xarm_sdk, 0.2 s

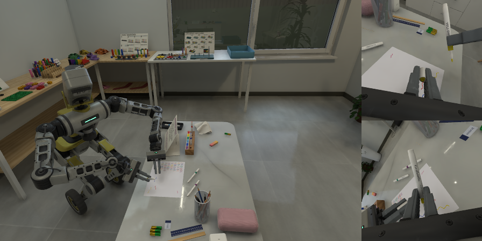R 568 -11 123, 62 51 -59, 18 -83 -52, 10. L 549 83 88, 61 -61 -52, -70 -72 2, 10. Base. Camera 1214 -544 919, -53 69 -49, 80 59 -4
right.set_servo_cartesian([567.8, -11.0, 123.2, -138.7, -37.7, -15.8])
right.set_gripper_position(75)
left.set_servo_cartesian([548.6, 83.4, 88.3, 177.6, -58.9, -42.1])
left.set_gripper_position(80)
base.move(0.0, 0.0, 0.0)

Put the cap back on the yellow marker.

right.set_servo_cartesian([567.6, -10.0, 163.3, -129.7, -19.2, -29.3])
right.set_gripper_position(0)
left.set_servo_cartesian([528.7, 70.7, 136.3, 169.2, -68.7, -32.1])
left.set_gripper_position(3)
